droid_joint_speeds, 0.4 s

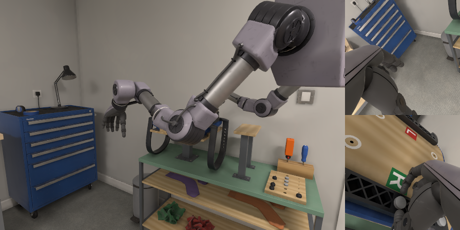R joints 36 0 73 6 -78 -13, 655 -257 1014, -7 -4 -100, 97 22 -8, 18, tips 16 22 109, 23 67 110, 5 43 71, -11 41 63, -27 38 56. L joints 24 24 90 24 -77 0, 592 424 1038, 0 0 -100, -100 0 0, 96, tips 15 12 123, 26 -105 124, 5 -106 125, -16 -106 122, -40 -102 103. Torso joints 585. Base. Camera -222 715 1263, 80 -58 -17, -58 -81 2

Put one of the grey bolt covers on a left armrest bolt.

[0.00, 0.00, 0.00, 0.00, 0.00, 0.00, 0.82, -0.001, 0.005, 0.000, 0.000, 0.000, 0.000, 0.000, 0.000, 0.003, 0.000, 0.000, 0.003, 0.000, 0.000, 0.003, 0.00, 0.00, 0.00, 0.00, 0.00, 0.00, 0.00, 0.000, 0.000, 0.000, 0.000, 0.000, 0.000, 0.000, 0.000, 0.000, 0.000, 0.000, 0.000, 0.000, 0.000, 0.000, 0.000, 0.000, 0.000, 0.000]
